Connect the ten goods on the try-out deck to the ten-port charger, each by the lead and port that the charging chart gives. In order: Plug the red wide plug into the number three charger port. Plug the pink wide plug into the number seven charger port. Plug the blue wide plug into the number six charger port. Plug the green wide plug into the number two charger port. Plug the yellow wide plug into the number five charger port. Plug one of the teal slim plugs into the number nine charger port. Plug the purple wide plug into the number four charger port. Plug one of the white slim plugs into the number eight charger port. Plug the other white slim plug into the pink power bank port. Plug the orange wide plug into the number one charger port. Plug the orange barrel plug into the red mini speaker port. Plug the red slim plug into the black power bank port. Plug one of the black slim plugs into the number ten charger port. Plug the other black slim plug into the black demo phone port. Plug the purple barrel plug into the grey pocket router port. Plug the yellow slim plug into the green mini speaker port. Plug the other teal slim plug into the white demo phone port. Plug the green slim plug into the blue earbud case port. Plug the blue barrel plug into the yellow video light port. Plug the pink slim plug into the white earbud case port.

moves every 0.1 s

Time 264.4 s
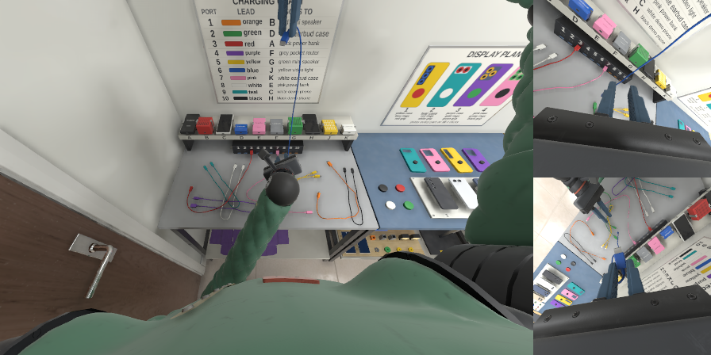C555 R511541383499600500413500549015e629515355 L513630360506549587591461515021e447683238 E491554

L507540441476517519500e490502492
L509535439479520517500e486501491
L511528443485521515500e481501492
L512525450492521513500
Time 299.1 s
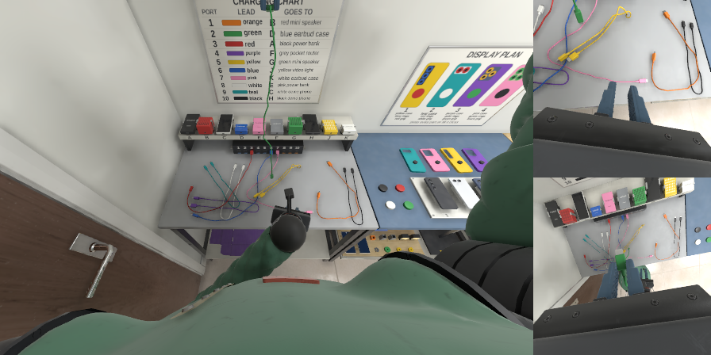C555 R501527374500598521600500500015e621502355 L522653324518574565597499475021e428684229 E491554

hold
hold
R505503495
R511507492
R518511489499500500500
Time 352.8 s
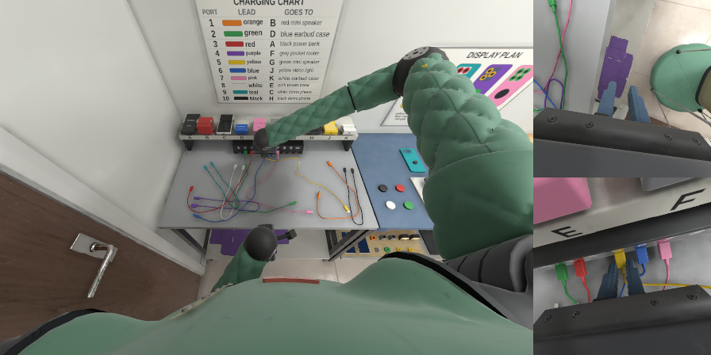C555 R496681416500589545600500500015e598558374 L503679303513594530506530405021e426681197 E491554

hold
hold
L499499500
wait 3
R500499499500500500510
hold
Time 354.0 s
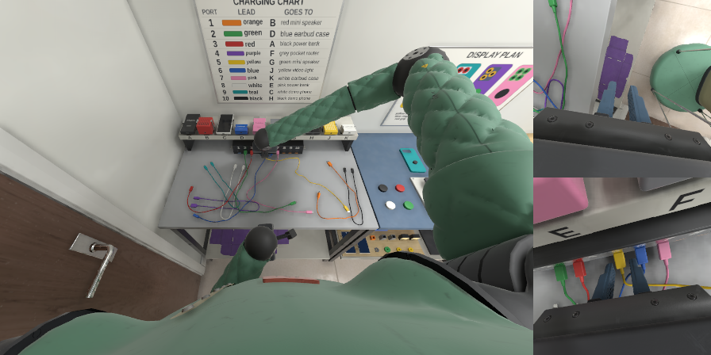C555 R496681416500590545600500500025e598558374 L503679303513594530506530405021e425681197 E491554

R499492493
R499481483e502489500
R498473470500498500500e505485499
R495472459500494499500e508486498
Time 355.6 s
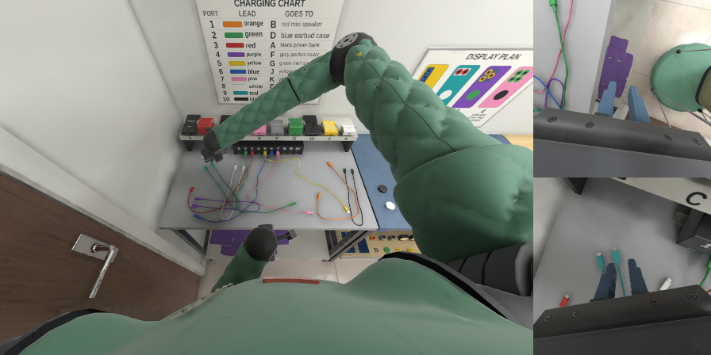C555 R434673400472589537580500559021e555552380 L504679303513594530506530405021e426680197 E491554

R484513500 L501499499
R494503500501498501500
hold
hold
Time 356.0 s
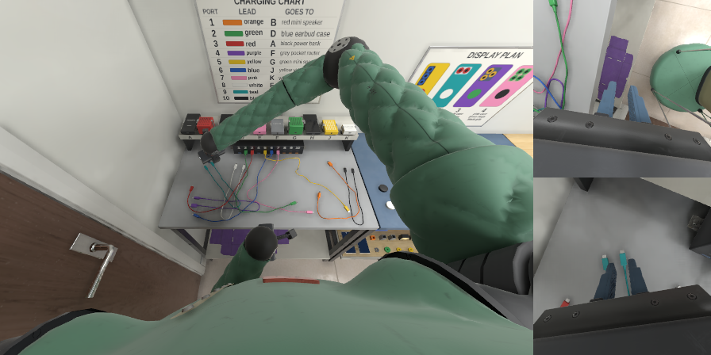C555 R431675400471588537579500562021e551555380 L504678303513594530506530405021e426681197 E491554

hold
hold
R498508503500502500500
R496516506499504500500
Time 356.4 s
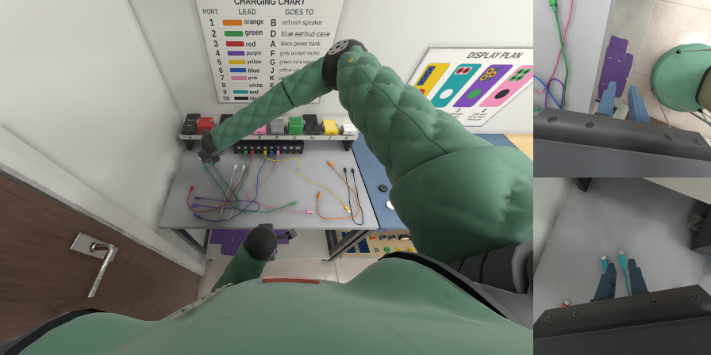C555 R430677402472588537580500560021e551556380 L504678303513594530506530405021e426681197 E491554

R496520505e487518498
R498517502500502500500
R499513500
R501509499
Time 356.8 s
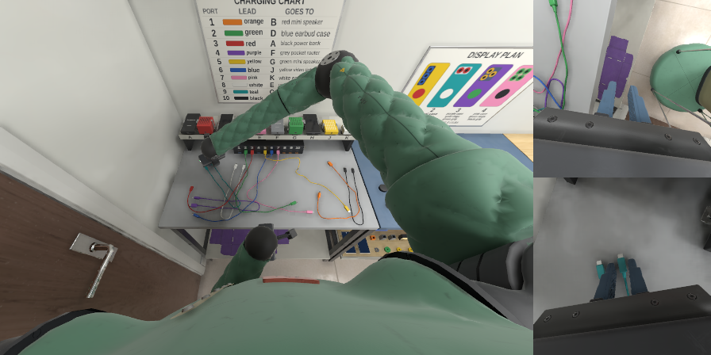C555 R429684403473589538581500558021e548562379 L504678303513594530506530405021e427681197 E491554

R501505499
hold
hold
R500498499500500500479
hold
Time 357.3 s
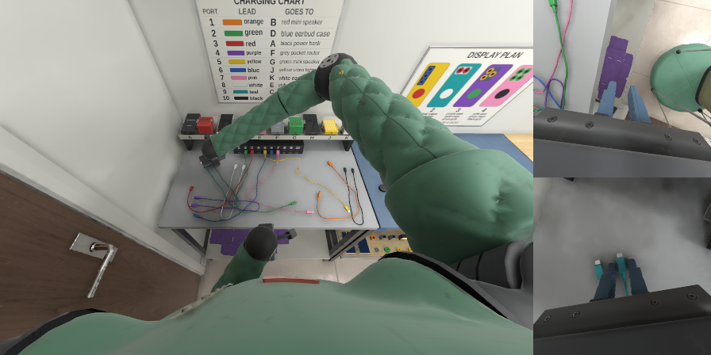C555 R429685403473589538581500558018e547564379 L504678303513594530506530405021e426681197 E491554

hold
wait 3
R501499500
R501496500
R501484499e500490501
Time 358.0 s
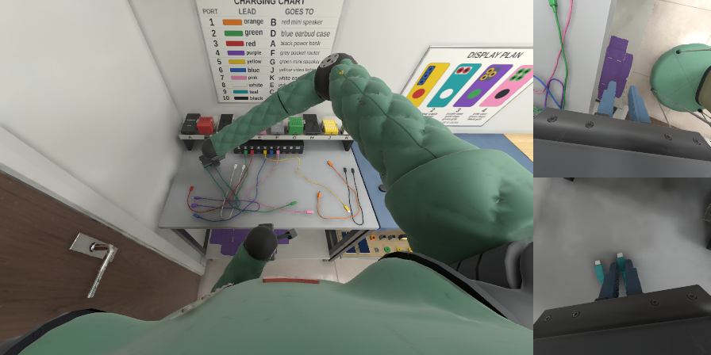C555 R429685403473589538581500558011e547563379 L504678303513594530506530405021e426681197 E491554

R501469498e503480502
R502460496e507474502
R504457494e507472502 Le501500504
R506458490499500499500e508471502
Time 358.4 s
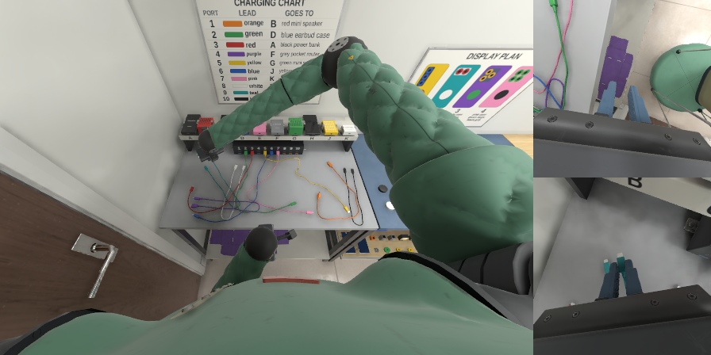C555 R430671402473588538581500558011e551553380 L504679303513594530506530405021e426681197 E491554

R508459487497500498500e510471500
R509457487497500497500e510469500 Le502502504
R509459487496500497500e511472499
R507456489496500498500e508468498
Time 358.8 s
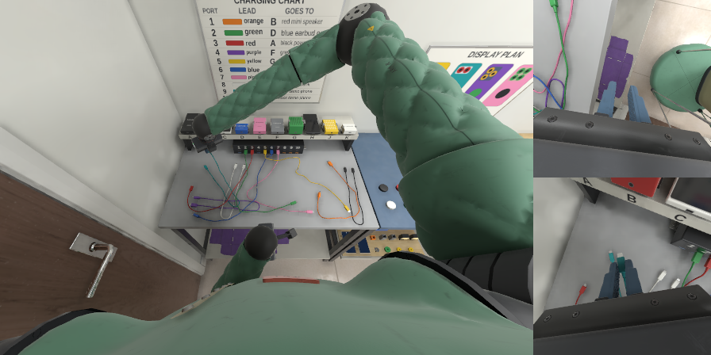C555 R433653397475591534581500558011e555539379 L504678303513594530506530405021e426681197 E491554

R508459489496500498500
R507457490497500497500
R507457490496500497500e508474496
R506457490496500497500e507472495
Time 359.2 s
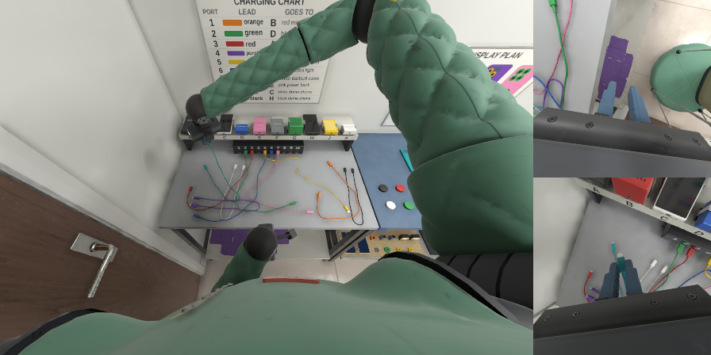C555 R436636393479593529581500558011e560526378 L504679303513594530506530405021e426681197 E491554

R506457491496500497500
R506457491497499497500
R506457491497500498500e510480495
R506456490497500498500e509478494
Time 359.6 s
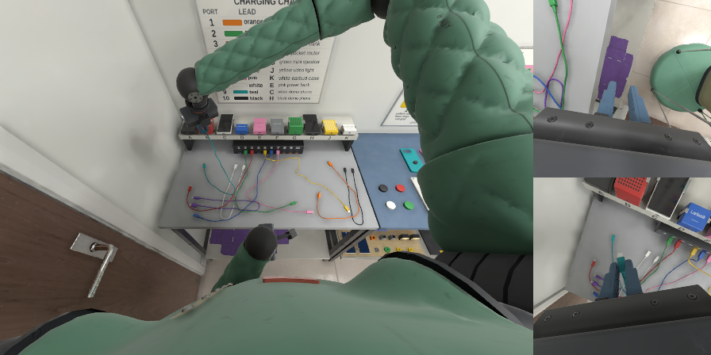C555 R439618389482595525581500559011e564514375 L504679303513594530506530405021e426681197 E491554

R506457490497500498500e509480494
R506457491e509481493
R506457491e510479492
R505463492
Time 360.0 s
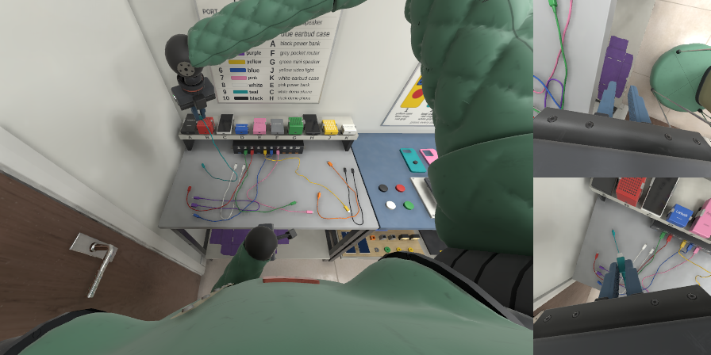C555 R442600386484596522581500559011e569504372 L504679303513594530506530405021e426681197 E491554

R504469493
R503483496
hold
R499499499
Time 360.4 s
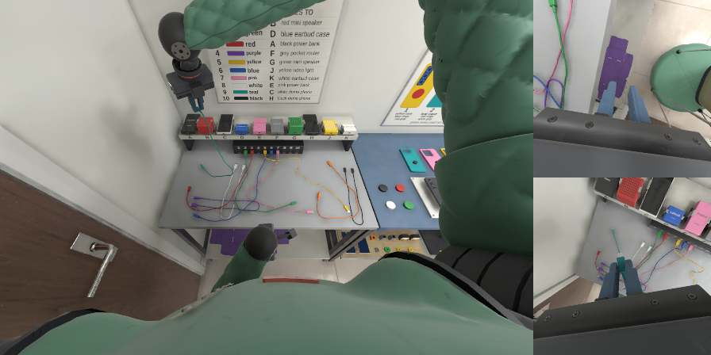C555 R443592384484596522581500559011e571500371 L503679303513594530506530405021e426681198 E491554

hold
hold
hold
R500498497
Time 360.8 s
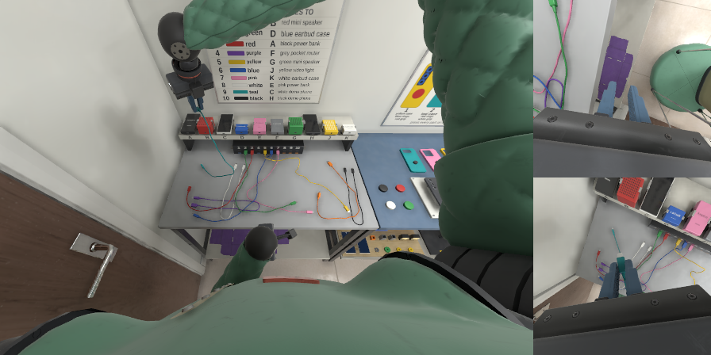C555 R442592384484596522581500559011e571500370 L504679303513594530506530405021e426681197 E491554

R500498497
hold
hold
hold
